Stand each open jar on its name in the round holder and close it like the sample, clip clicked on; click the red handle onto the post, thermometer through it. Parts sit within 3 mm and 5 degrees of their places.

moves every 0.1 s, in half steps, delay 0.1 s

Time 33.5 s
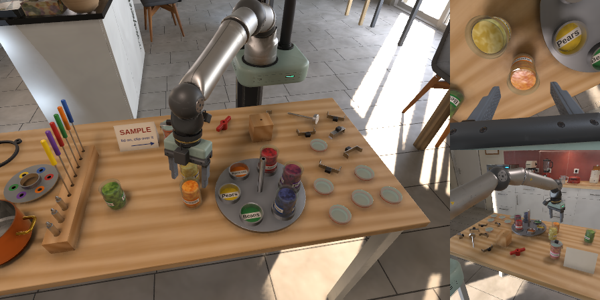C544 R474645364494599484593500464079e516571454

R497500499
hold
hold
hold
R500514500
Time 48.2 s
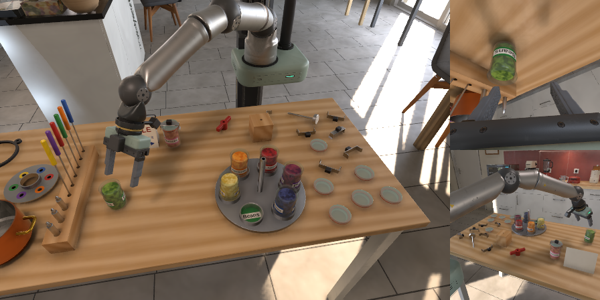C544 R427641362473582450588500452079e497572461

R459514496491506505500
R474510498495504504500
R487504498
R494502500498500501500
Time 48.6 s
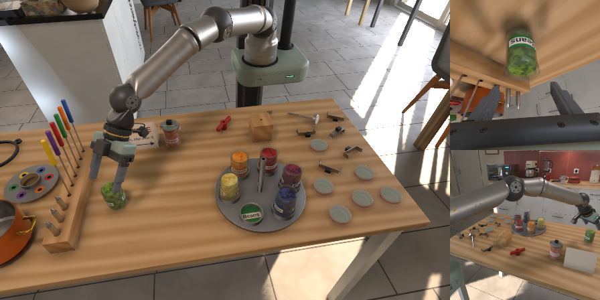C544 R416644361467577446585500448079e492579461

hold
R500500500
hold
hold
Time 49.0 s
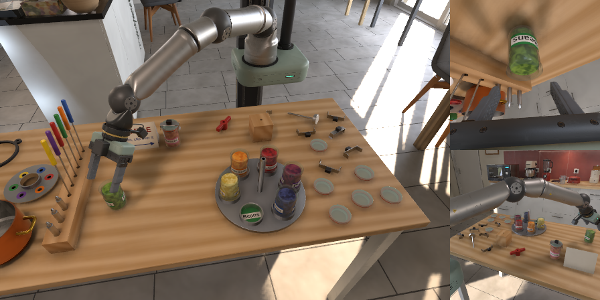C544 R416644361467577445585500448079e491579461

R502514499
R502530499
R502546499
R500548500
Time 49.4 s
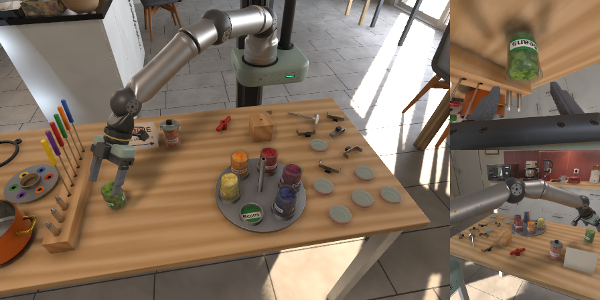C544 R416648361467577445585500448079e491581461

R500534500
R500512500
hold
R500502500
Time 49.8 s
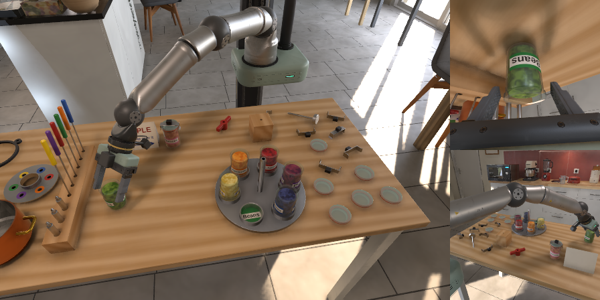C544 R416655361467577445585500448079e491584460

R500502500500500500467
hold
hold
hold
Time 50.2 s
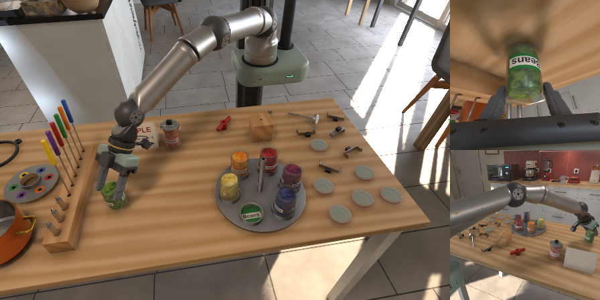C544 R416655361467577445585500448057e491584460

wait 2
R506490500500498500500
R516478497500494500500
R536466493500488500500
R555466494500480500500
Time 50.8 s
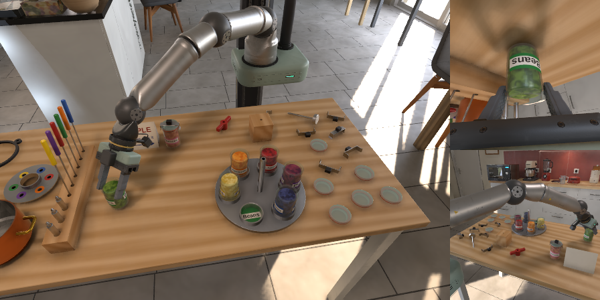C544 R418652361468577444587500451058e491582461

R575464491500472500500
R587466490500468500500
R596468487500464500500
R600472484500462500500
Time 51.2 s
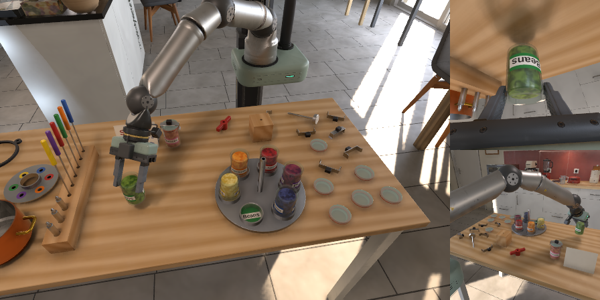C544 R436645358481577438596500471058e494569464

R598478478500462500500
R597484470500462500500
R598490464499462498500e514506490
R596494460499462498500
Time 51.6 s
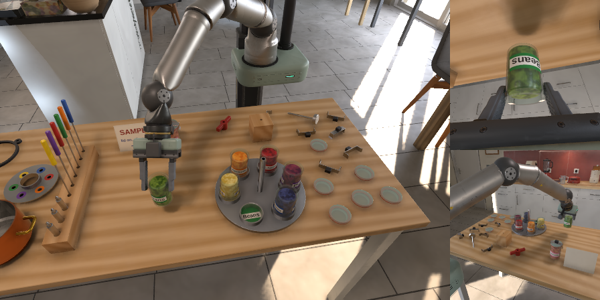C544 R458640353499576436600501500058e495562466

R596498458500464500500
R595498462500464500500
R598498472500462500500
R598498484500462500500
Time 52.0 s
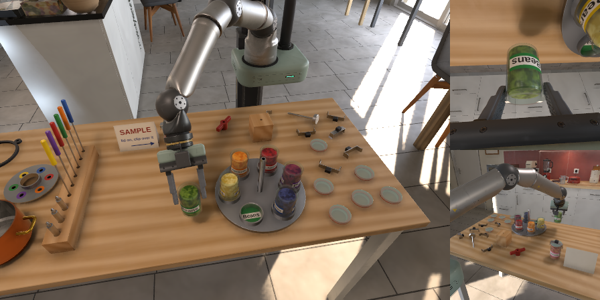C544 R479640344518577438596500528058e499567462

R601498500500462500500
R602498510499462498500
R601500515499464498500
R593506517500464500500
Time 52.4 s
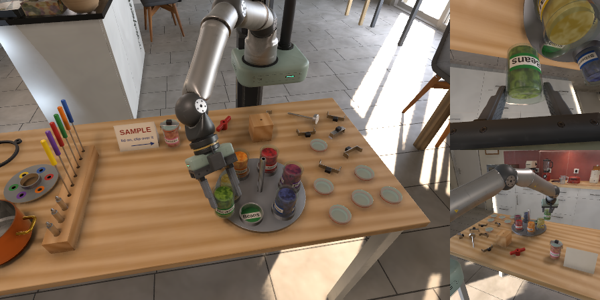C544 R502640345535576446584500555058e502568460

R576514516500468500500
R552520511500474500500
R531518507500480500500
R518512503500488500500
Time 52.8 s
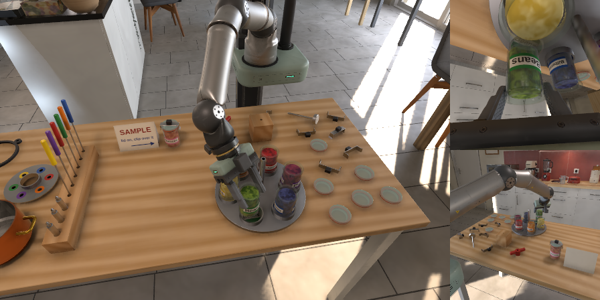C544 R517644348546577455569500572058e504569459

R507506502500494500500
R503504501
hold
hold
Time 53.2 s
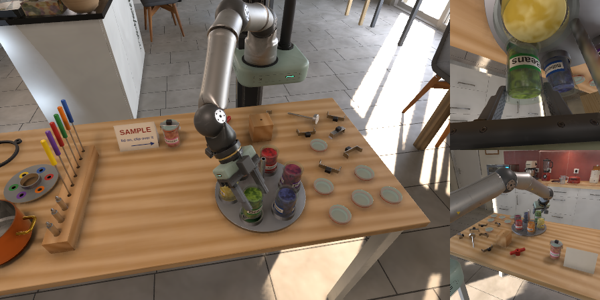C544 R518645348548577457566500575058e505571458

R500504500
R500510500
R500522500
R501528502
R500524500
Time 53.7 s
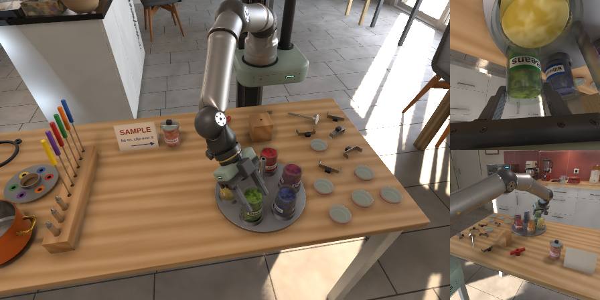C544 R518648348548577457566500575058e504573457

R498514501
R498506501
hold
hold
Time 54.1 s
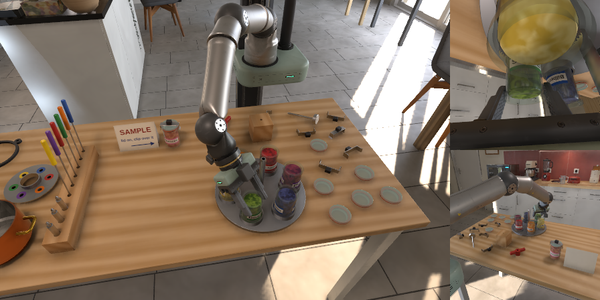C544 R518652348548577457566500575058e504575457

R500502500500500500518
hold
hold
hold
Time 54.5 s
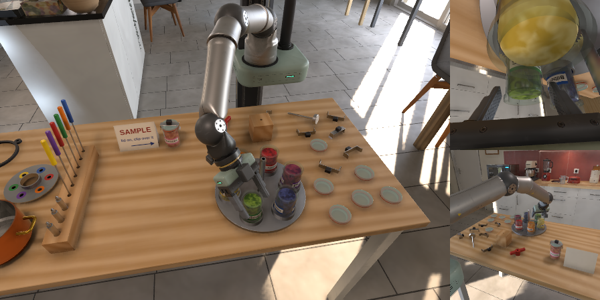C544 R518652348548577457566500575076e504575456

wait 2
R500484500
R501468502
R503450503503500503500
R508440504506502506500
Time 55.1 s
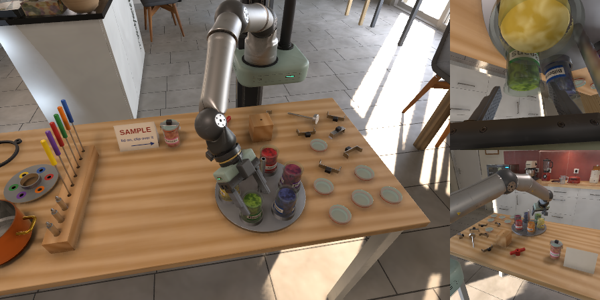C544 R518647348548577458566500575076e504573457

R526440511509504510500
R544452522512504513500
R566468532515506516500
R579484540519506519500
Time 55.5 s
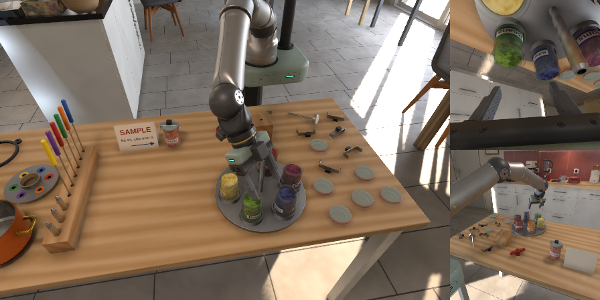C544 R526636352540584462568500573076e512562459

R589494546519506519500
R592500547520506519500
R589512544520506519500
R581526540519506519500
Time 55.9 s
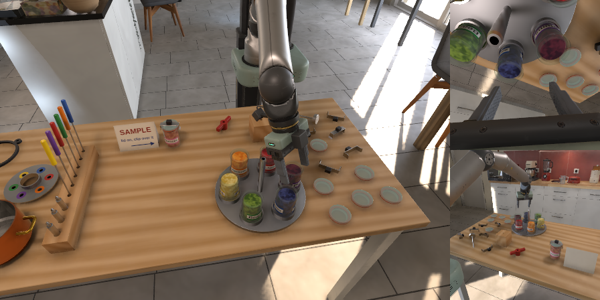C544 R545635362525593474572500569076e529550462

R570542537518506517500
R563554533519506515500
R557566528519506515500
R554570525517506516500
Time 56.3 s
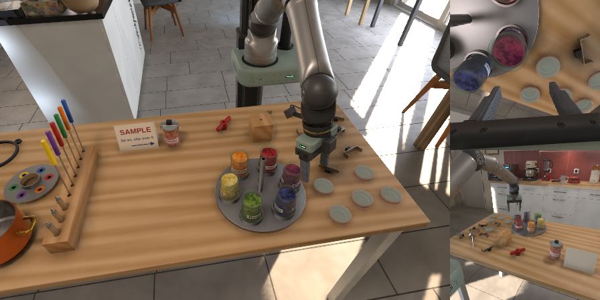C544 R561645370512598487575500566076e545551461

R548566525517504514500
R540558521514504512500
R529542514509504510500
R519526509506502505500
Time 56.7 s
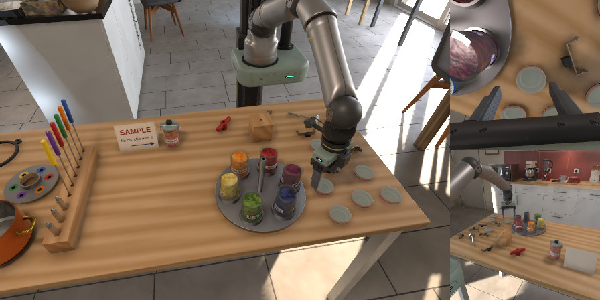C544 R570659375502600498578500563076e556561457

R508514506
R504506501503500501500
hold
R500500500500500500500
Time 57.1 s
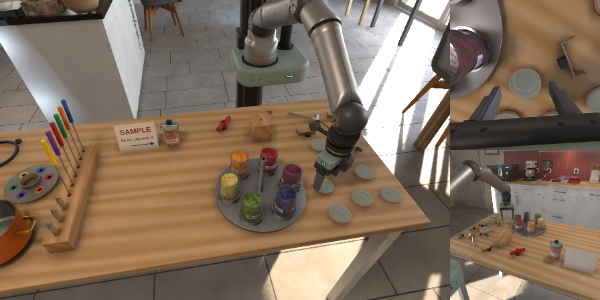C544 R572661375500600500578500562076e559564456

hold
hold
R500510500e508504500
R500520500
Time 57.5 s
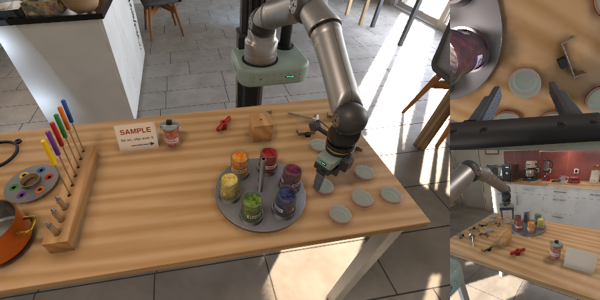C544 R572661376500600500578500562076e559564456

R500528500
R500532500
R500522500
R500510500
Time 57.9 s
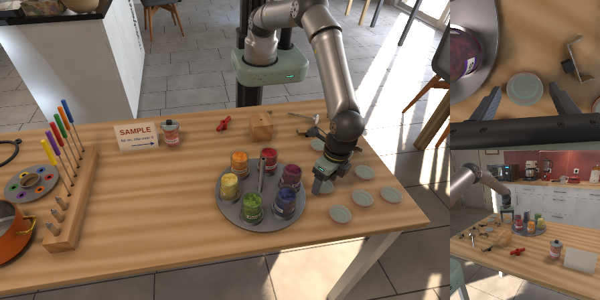C544 R572668376500600500578500562076e560567455

hold
hold
R500500500500500500471
hold
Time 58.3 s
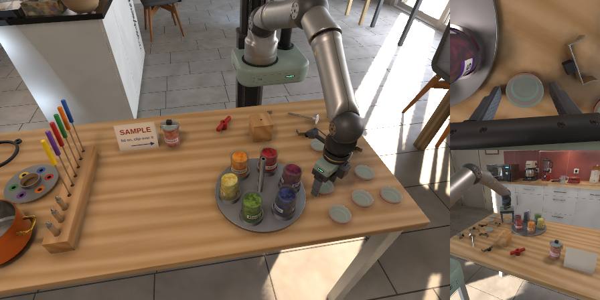C544 R572668376500600500578500562076e560568455

hold
hold
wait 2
R497484499
R496466499500502500500
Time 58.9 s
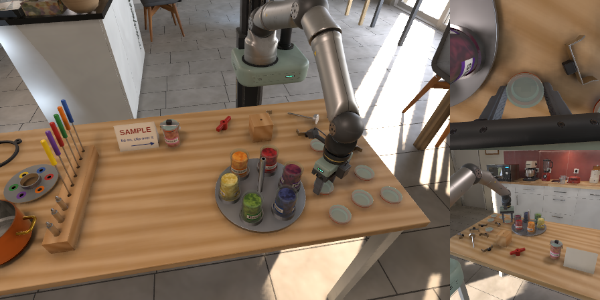C544 R572668376500600500578500562057e560568455

R489442499500508500500
R483424499500512500500
R478408496500514500500
R474402498500516500500
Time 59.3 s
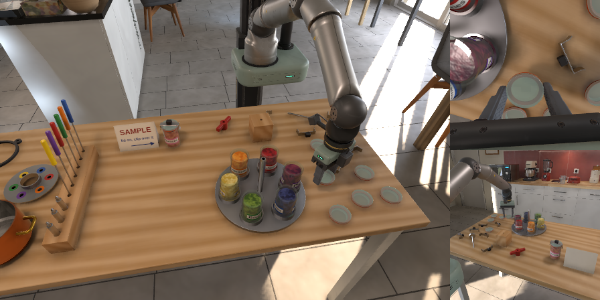C544 R569654375500600500582500557057e558561458

R470400497500518500500
R463404497500518500500
R450422495502518499500
R433444494502520499500
